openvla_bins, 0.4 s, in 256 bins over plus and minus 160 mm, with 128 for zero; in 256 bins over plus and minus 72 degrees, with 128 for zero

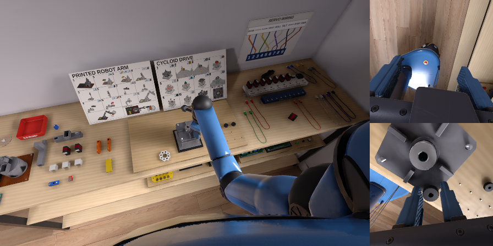R 66 49 892, 0 55 84, 46 -74 48, 30. L -548 525 548, -1 55 84, -18 -82 54, 94. Base. Head -15 57. Camera 1758, 0 -55 -84

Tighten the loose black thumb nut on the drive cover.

128 129 128 128 78 52 82 128 128 128 128 128 128 255 128 128 128 128 128
